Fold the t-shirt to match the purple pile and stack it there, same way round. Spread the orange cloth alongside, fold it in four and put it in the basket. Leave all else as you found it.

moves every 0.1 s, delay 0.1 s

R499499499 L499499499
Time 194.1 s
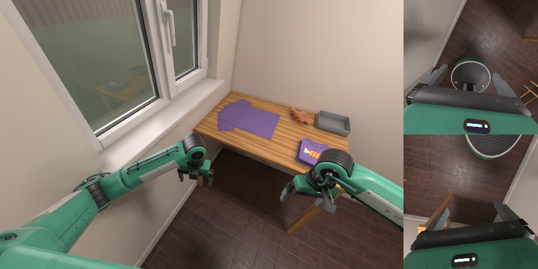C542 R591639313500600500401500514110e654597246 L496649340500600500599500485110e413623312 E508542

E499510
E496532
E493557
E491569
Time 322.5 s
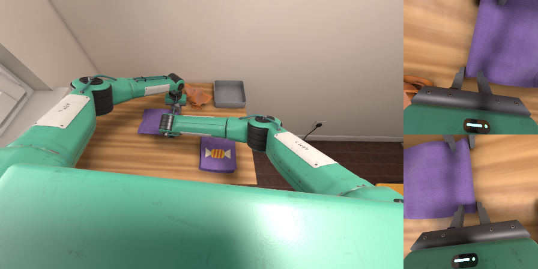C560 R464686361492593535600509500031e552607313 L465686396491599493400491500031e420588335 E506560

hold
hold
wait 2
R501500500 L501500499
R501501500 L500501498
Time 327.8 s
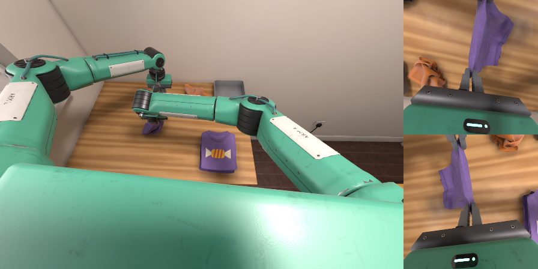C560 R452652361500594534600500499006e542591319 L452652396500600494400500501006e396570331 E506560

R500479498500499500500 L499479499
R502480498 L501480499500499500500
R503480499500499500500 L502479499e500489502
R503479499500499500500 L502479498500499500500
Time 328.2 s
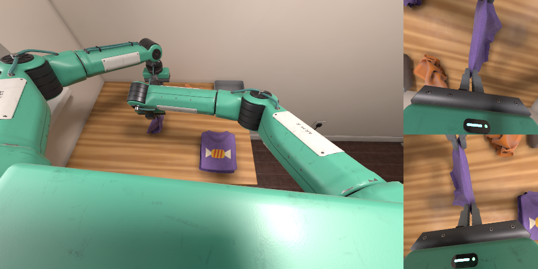C560 R452644361499594534600500501006e543587321 L452644396500600494400500500006e394566331 E506560

R504479498500499500500 L502478498500499500500
R504480497500499500500 L502479498
R505480498500498500500 L503480498500498500500
R506481498 L504481498
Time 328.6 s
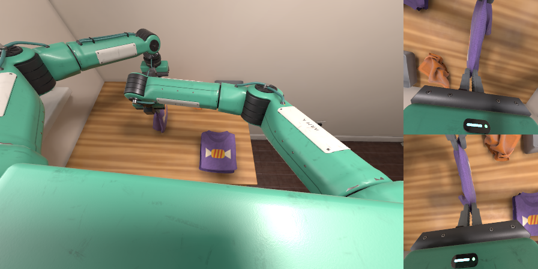C560 R454635361499594534600500503006e546583323 L453635396500600493400500498006e393562330 E506560

R506484498500498500500 L504483498500498500500
R506485498500498500500 L504485498500498500500
R507488498500498500500 L504488498500498500500
R507490497500498500500 L504490498500497500500
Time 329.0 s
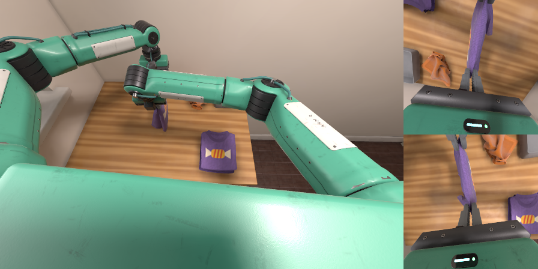C560 R456629360498594534600500506006e549580325 L454629395500600493400500495006e392559330 E506560

R508493497500497500500 L505492497500496500500
R510494498500496500500 L506494497500496500500
R514495498500494500500 L507495497500495500500
R517494498500492500500 L508495497500493500500
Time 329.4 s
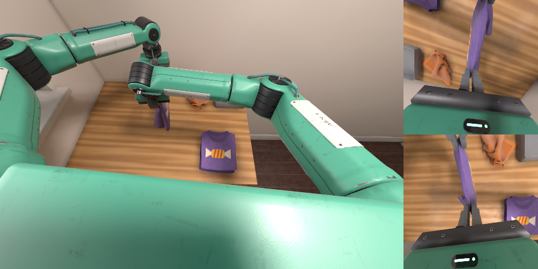C560 R460627360496594534599500512006e554579326 L456627394501600493401500489006e393559331 E506560

R520495499500491500500 L509495496500491500500e505497503
R521495498500490500500 L509495496500490500500
R523496498500489500500 L510495496500489500500
R525496499500488500500 L511495495500488500500
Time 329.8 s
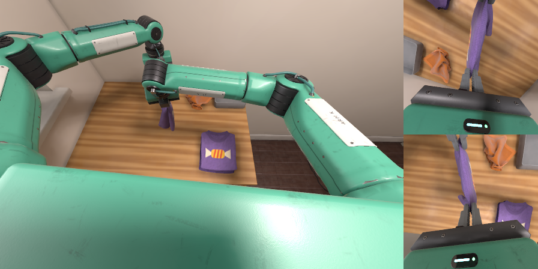C560 R469626360491594533596500527006e565578327 L459626393502600493403500474006e394558331 E506560

R527496500500487500500 L512495495500487500500
R528496500499487500500 L512496494501486500500
R529497500499486500500 L513496493501486500500
R529497501500486500500 L513496493500486500500
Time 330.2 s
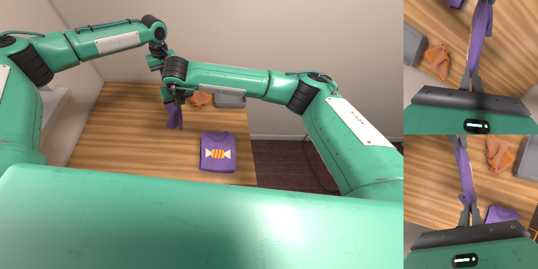C560 R480624360484594530589501545006e580577326 L464625391503600494411500455006e394558332 E506560

R529497502500486500500 L514497493500486500500
R528497502500486500500 L515498492500486500500e506498503
R528497502500486500500 L515498492500486500500
R527498502500487500500 L515497492500487500500
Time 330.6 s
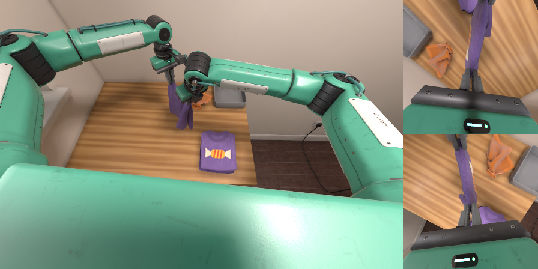C560 R492623361478594526578500563006e593576323 L470623389504600495422500437006e396556333 E506560

R525498501500487500500 L514498491500488500500
R524499501500488500500 L513499491500488500500
R523499502500489500500 L513499492500488500500
R522500502500489500500 L514499492500489500500
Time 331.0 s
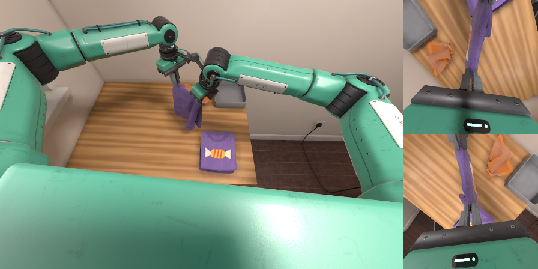C560 R502623363474594522565500576006e604575320 L476623385505600496435500424006e398557334 E506560

R522500502500489500500 L514498492500490500500
R522499502500489500500 L514498492500489499500
R521499502500489500500 L514499491500489499500
R520499503500490500500 L514500491500490500500e509498504
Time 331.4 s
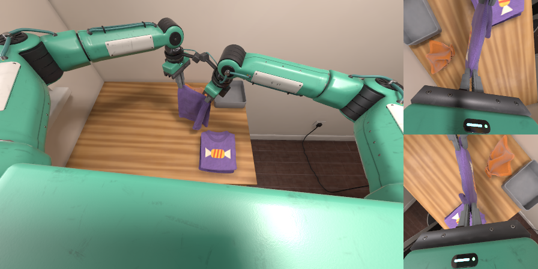C560 R511623364471594517552500586006e612574316 L481623382506600497448500415006e400558335 E506560

R520499503500490500500 L514499491500490500500
R521499503500489500500 L515498491500489500500
R521500502500489500500 L515500491500489500500
R520500503500490500500 L515500491500490500500
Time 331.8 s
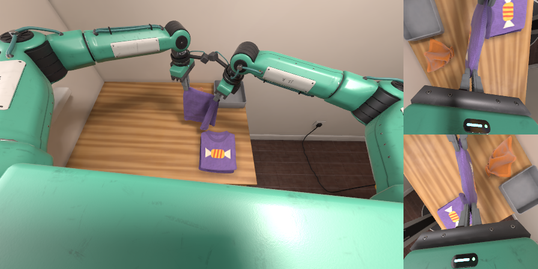C560 R520623366468594512537501593006e618573312 L488623379506600498462500407006e403557336 E506560

R519500503500490500490 L515499491500490500500
R519499503500490500500 L515499491500490500490
R519499503500490500500 L516500491500490500500
R519500503500490500500 L516500490500490500500
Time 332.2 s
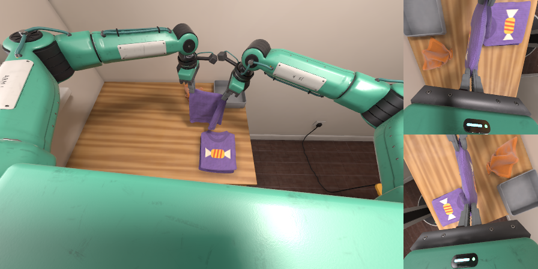C560 R528623368467594507523501597005e622573309 L494624376506600499476500403005e407558338 E506560

R519501503500489500500 L516500491500489500500
R518501502500489500500 L516500491500489499500
R518500502500490499500 L517500491500490499500e513501504
R517500503501491499500 L516500491500491500500e513498504
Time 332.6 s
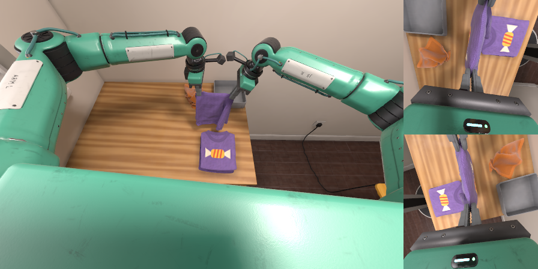C560 R536624369466594502508501600005e625573307 L501624372507600499492500400005e411558339 E506560

R510500501501494500500 L510500494500494500500
hold
hold
hold
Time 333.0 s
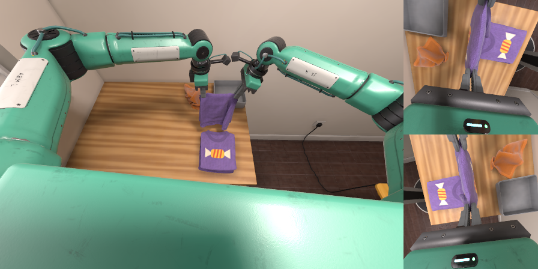C560 R539624370466594501503500600005e626573306 L504625371507600500497500400005e413558340 E506560

hold
hold
R499499499 L498499499
R498499499
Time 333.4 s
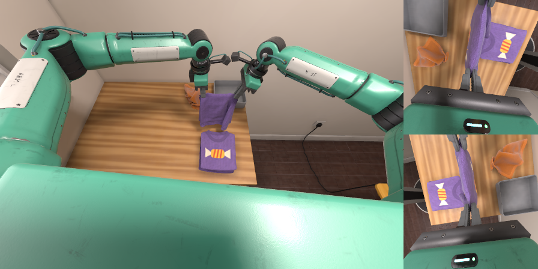C560 R539624370466594501503500600005e626573306 L504625371507600500497500400005e413558340 E506560

hold
hold
hold
hold
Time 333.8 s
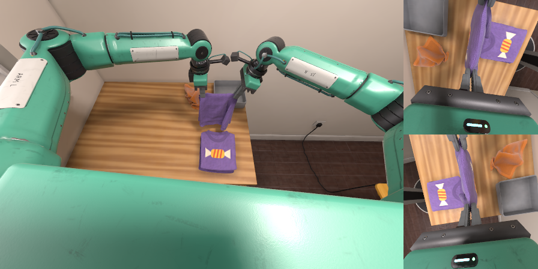C560 R539624370466594501503500600005e626573307 L504625371507600500497500400005e413558340 E506560

hold
hold
hold
hold
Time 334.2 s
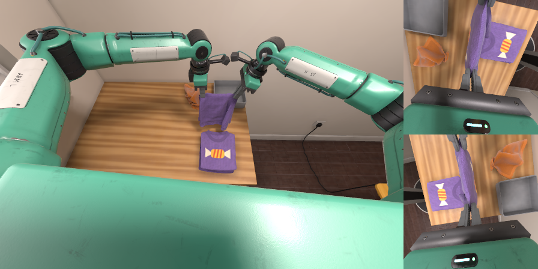C560 R538624370466594501503500600005e626573307 L504625371507600500497500400005e413558340 E506560

hold
R500499499500499499500
R500499499500499497500
R500499499500500496500
R500499499500500495500
R500499499500500495500
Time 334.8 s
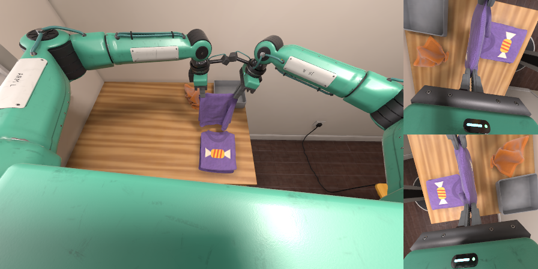C560 R539625370471596501503500600005e625572308 L504625371507600500497500400005e413558340 E506560

R500498499500500494500
R501498499500500494500
R501499499500499494500
R501499498500499495500
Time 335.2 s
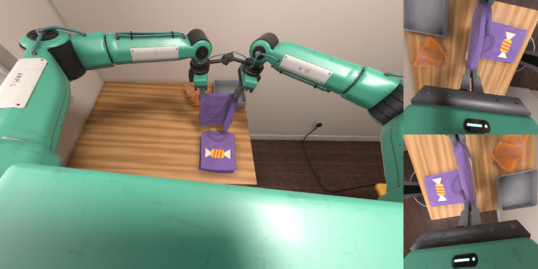C560 R539624370480598500503500600005e622569310 L504625371507600500497500400005e413558340 E506560

R500499498500500495500
R500499499500500496500
R500499499500500497500
R500499499500500498500
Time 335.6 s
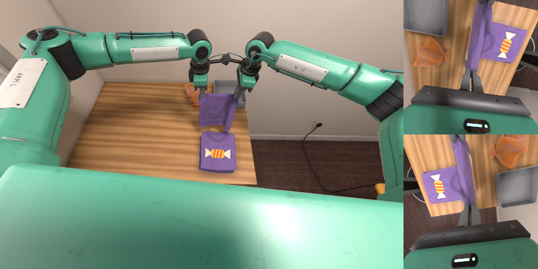C560 R539624370485599500503500600005e620568312 L504625371507600500497500400005e413558340 E506560

hold
hold
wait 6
R505500508500497500500 L504500509500499500500
R510501518500495500500 L508501519
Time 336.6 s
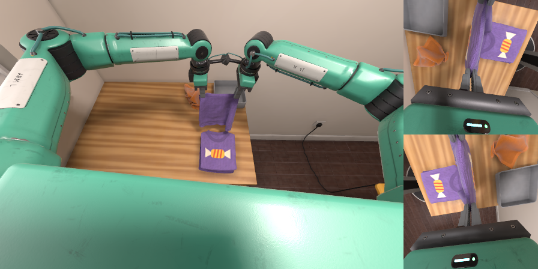C560 R540625370486599500502500600005e620568312 L504625371507600500497500400005e414558340 E506560

R511502523501494500500 L511502522
R511502522501494500500 L511502521
R510502519501495499500 L509502519
R509502517500495499500 L508502518
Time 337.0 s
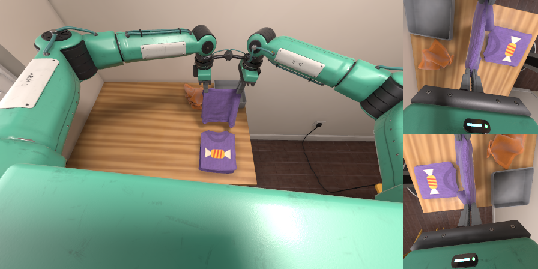C560 R544626380486599499494500600005e617568314 L508626381507600499497499400005e422560341 E506560

R508503516500495500500 L508503516
R508504516500496500500 L507504515
R507505514501496500500 L507505514
R506504512501496500500 L506504512
